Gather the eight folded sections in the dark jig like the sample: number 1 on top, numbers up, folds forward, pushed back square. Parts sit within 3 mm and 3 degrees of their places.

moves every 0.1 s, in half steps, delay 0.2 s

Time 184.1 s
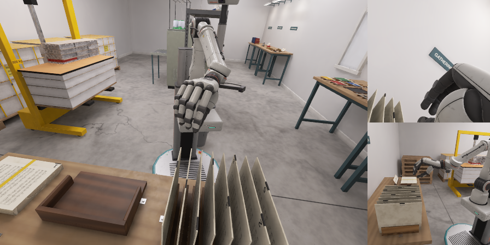C531 R514569359470575441472434431014t522548676i530584678m506584678r482585673l461588655e524507518

R523508483516470517500
R522506486515470515500
R522506486513472516500
R521506484513470516500
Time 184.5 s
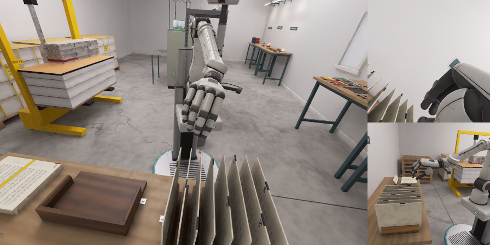C531 R520571355472578444497441419014t522548676i530584678m506584678r482585673l461588655e525507516

R523510483512470514500
R522508486510470515500
R522508486508468516500
R522508486508468516500
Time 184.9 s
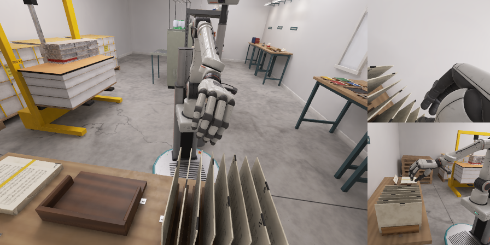C531 R525574352474580446523451416014t522548676i530584678m506584678r482585673l461588655e525506513

R522508486507468514500
R524506485507468512500
R521506484505468513500
R519510485505466513500
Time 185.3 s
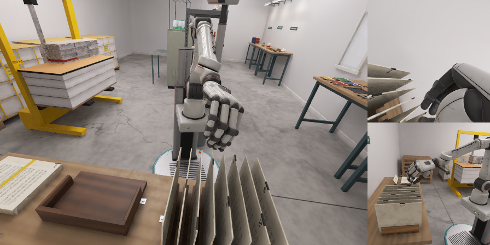C531 R530577348477581445549461422014t522548676i530584678m506584678r482585673l461588655e525507507

R520512487504466512500
R520512487502466512500
R519512485500466513500
R519512485499466512500
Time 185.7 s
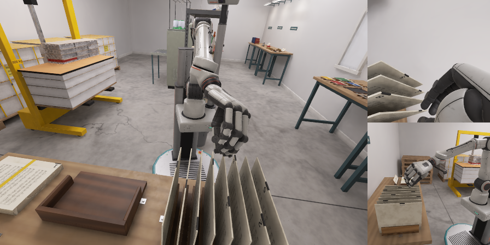C531 R535579345482580443571471436014t522548676i530584678m506584678r482585673l461588655e524507500

R518514486498466510500
R518514486499466512500
R519514488499466512500
R519514488498468510500
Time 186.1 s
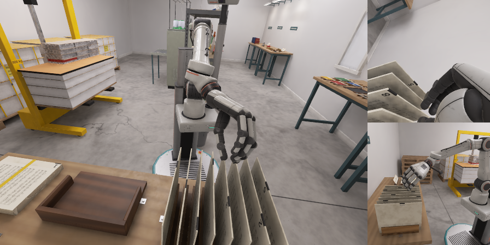C531 R540582341489578439588479458014t522548676i530584678m506584678r482585673l461588655e523509491

R517514489497470508500
R512512493497476506500
R507506496497484504500
R504500498499492503500
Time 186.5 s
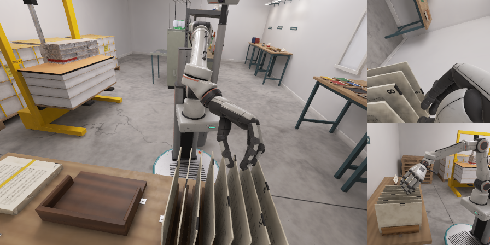C531 R545586338498577436597486480014t522548676i530584678m506584678r482585673l461588655e522512482

R501500502
hold
R499498503499500498500
hold
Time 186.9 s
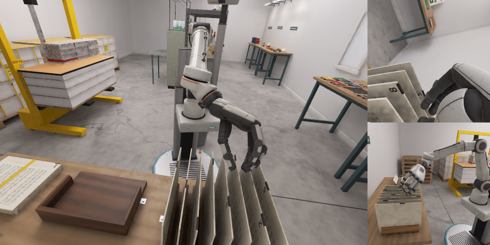C531 R546586338500576435598488486014t522548676i530584678m506584678r482585673l461588655e521513479

hold
R501502497
R502508490
R502518478
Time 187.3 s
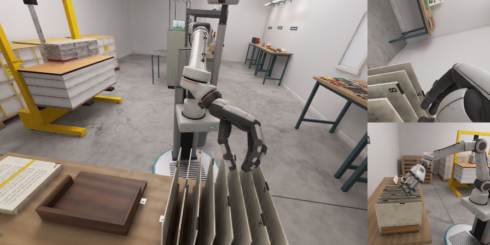C531 R546586337500576435598488486014t522548676i530584678m506584678r482585673l461588655e521513479

R504528464
R502536461
R498534467
R495524478
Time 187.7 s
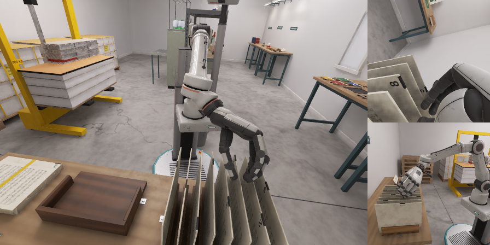C531 R547592331500576435598488486014t522548676i530584678m506584678r482585673l461588655e521515473

R495518482
R499512489
R501506497
Ri501505501
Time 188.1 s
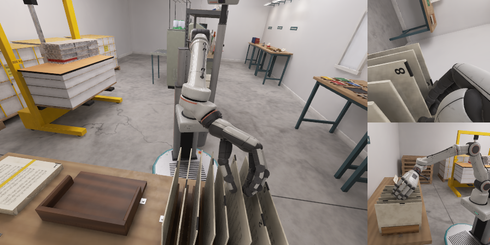C531 R546597325501576435598487486012t522549676i529581678m506584678r482585673l461588655e520519466

hold
Ri501504501r500499500l500498500
Rt500504500i500498501m500495500r500495500l500494500
R503502501l500494500
R502502499t500505500i500496500m500495500r500494500l500494500
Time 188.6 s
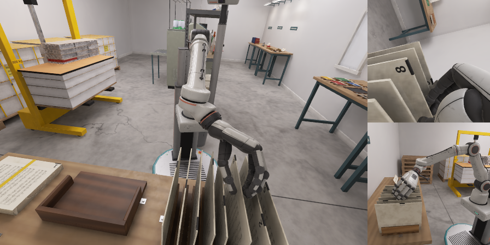C531 R546597325501576435598487486012t522549676i530581677m506584678r482585673l461587656e520519466

Rt500504500i500494500m500496500r500494500l501494499
R498500501t500504500m500496500r500494500
R498500501t500506498i500497499m500499500r500495500l500496500
R498500501t502518493i499492496m500497498
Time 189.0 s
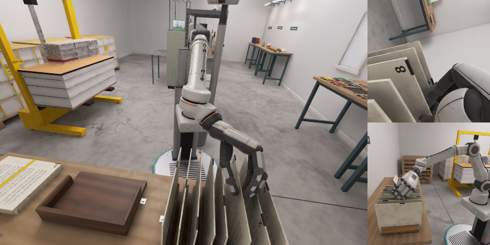C531 R546598325501576435598487486002t522553677i530576678m506578678r482577673l461579655e520520465

R500500500t503530487i499487493m500493496
R500492500t504530487i499485493m500492495
R500476500i499484493m501490495r500498500l501499500
R499446503
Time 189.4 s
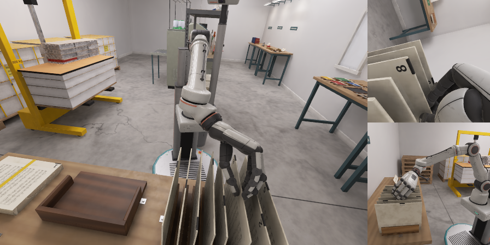C531 R546598324500576435598487486000t522557675i530575677m505578678r482573673l460576655e520520465

R499416503500500500500t503528488
R499396503
R498392501
R498388501
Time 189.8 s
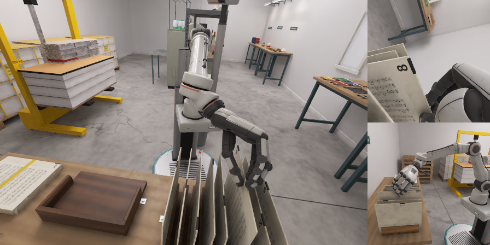C531 R546585324501576435598488486000t522557675i531575677m506578677r482571673l461575655e520519467

R498388501
R498388501
R500388500
R496390502
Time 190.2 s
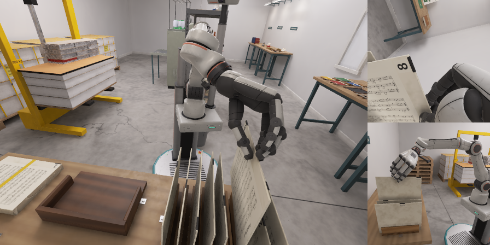C531 R546560324501576435598488486000t522557675i531575678m506577677r482571673l461575655e521517469

R494398505498498501500
R477422517501492506500
R454452533501486511500
R430480548499480516500
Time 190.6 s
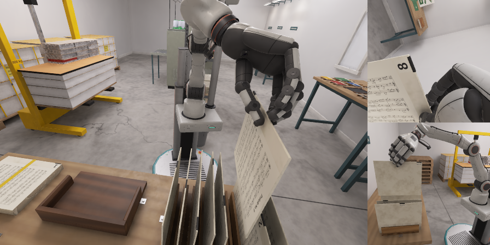C531 R545537325501576435599489488000t522557675i531575678m506577677r482571673l461575655e520519466

R414492561500474521500
R409500568500470522500
R409504568499470523500
R407506569499470523500
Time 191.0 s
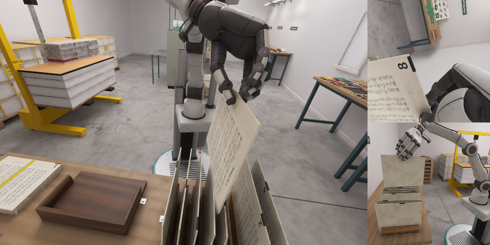C531 R529533336501576435600503504000t522557675i531575678m506577677r482571673l461575655e515520465

R409504568499470523500
R407506569497472524500
R410506570497472524500
R412508569494470523500
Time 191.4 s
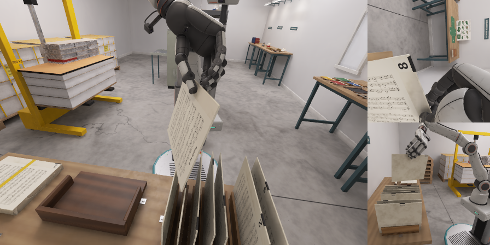C531 R509534350503573432594521526000t522557675i531576678m506577677r482571673l461575655e510519469

R411516567494470523500
R415524565492470523500
R419530565489470522500
R424538562489472522500
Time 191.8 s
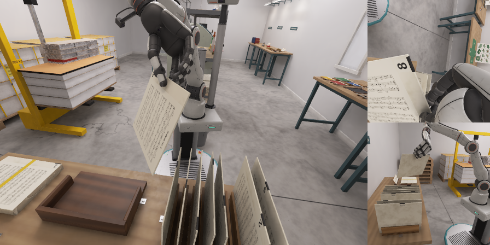C531 R489536364505570428581539544000t522557675i531576678m506576677r482571673l461575655e506516476

R429544558489472522500
R433552553486470521500
R437560551485470519500
R440570550484472517500
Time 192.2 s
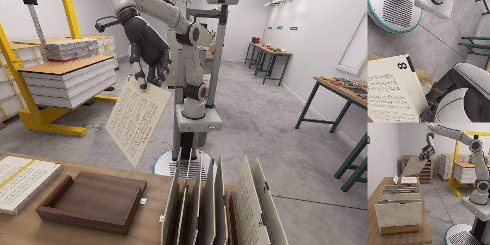C531 R472545376512563423563556555000t522557675i531576678m506576677r482571673l461575655e506513485

R443576546482472516500
R445582542482472516500
R447586541482472516500
R451586539481472515500
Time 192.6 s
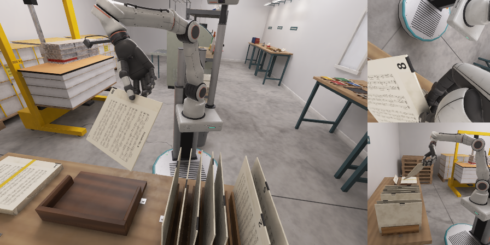C531 R459560386523553418542570558000t523557675i531576678m506576677r482571673l461575655e506511492

R449588540480472513500
R448590539479472511500
R447588537476472510500
R449586536478474509500
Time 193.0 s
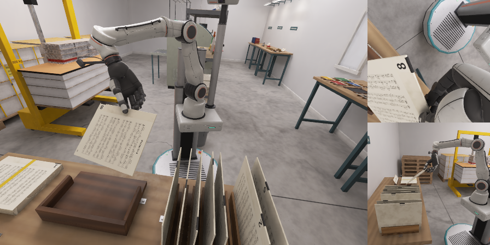C531 R448579394537543418522582553000t523557675i531576678m506575677r482571673l461575655e503511494

R453582536479476507500
R464564526482482505500
R477542517488490504500i498482492
R489522510493496504500
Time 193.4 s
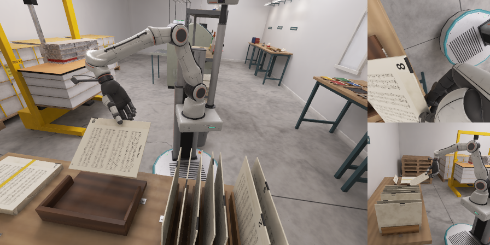C531 R437597402553531421508591541000t523557675i531576678m506575676r482571673l461575655e492515492

hold
hold
R502498499
hold
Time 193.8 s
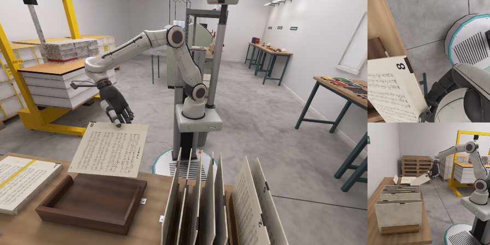C531 R435601403555528421505593537000t523557675i531576678m506575676r482571673l461575655e487517491

hold
hold
R503496501
hold
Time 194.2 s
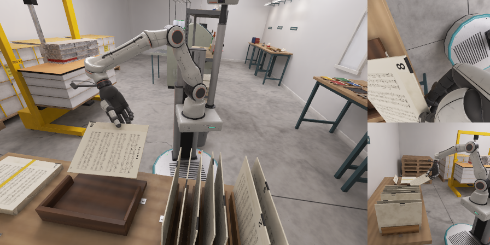C531 R435601403555529421505593537000t523557675i531576678m506575676r482571673l461575655e487517491

R503498501
hold
R502500499
R501506493498500501500
R500516479499500503500
